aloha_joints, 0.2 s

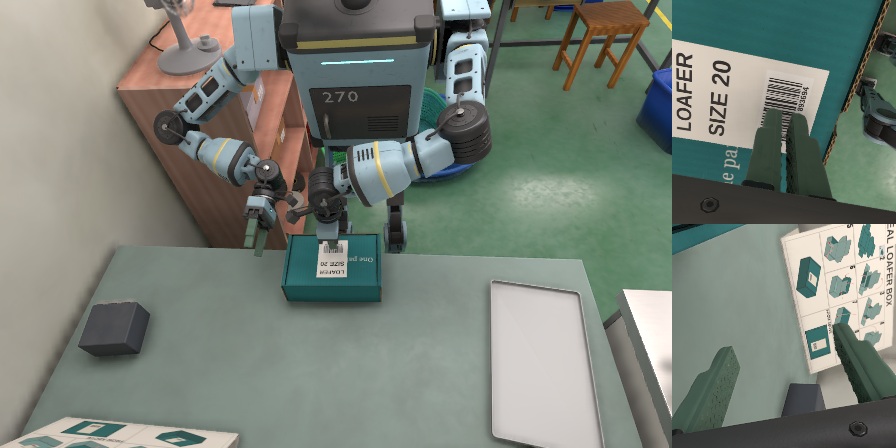R joints 48 59 -76 130 -31 -74 4, 456 -267 464, 95 -9 -29, 30 0 96, 70. L joints 106 0 -108 84 92 -72 -5, 426 -65 448, 0 0 -100, -100 -2 0, 6. Torso joints 481. Base. Camera 997 65 1280, -60 -12 -79, -8 99 -9
[1.843, -0.002, -1.885, 1.468, 1.598, -1.257, -0.089, 0.05, 0.832, 1.037, -1.333, 2.266, -0.541, -1.296, 0.078, 0.64, 0.481, 0.000, 0.000, 0.000]

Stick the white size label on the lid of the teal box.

[1.888, 0.083, -1.842, 1.533, 1.629, -1.285, -0.119, 0.36, 0.832, 1.035, -1.334, 2.264, -0.541, -1.296, 0.078, 0.64, 0.481, 0.000, 0.000, 0.000]
